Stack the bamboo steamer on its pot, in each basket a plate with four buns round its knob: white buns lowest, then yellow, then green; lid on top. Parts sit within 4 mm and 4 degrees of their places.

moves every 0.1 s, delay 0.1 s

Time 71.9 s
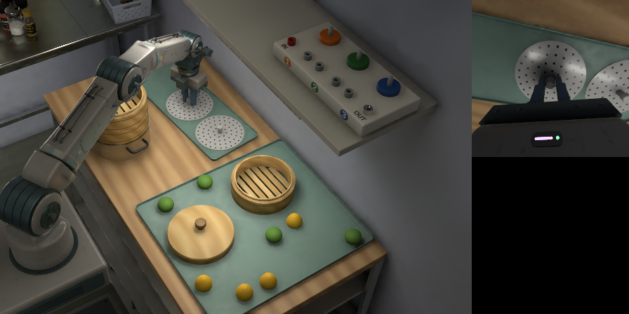C547 R473855636500600500582500443021e435767562

hold
hold
R500489500
R500476499
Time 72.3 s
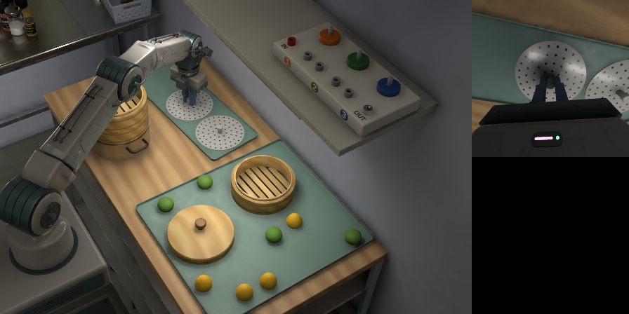C547 R473855635500600500582500443016e435767562

R500460497
R500450493
R499446487
R498447481
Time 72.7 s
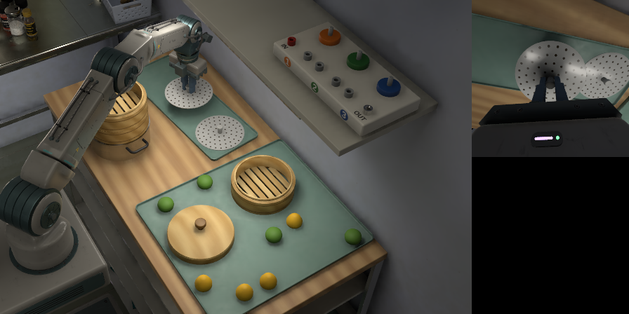C547 R473838634500600500582500443016e434758559

R497450473e488453478
R496455467e487452474
R495462459
R496469453
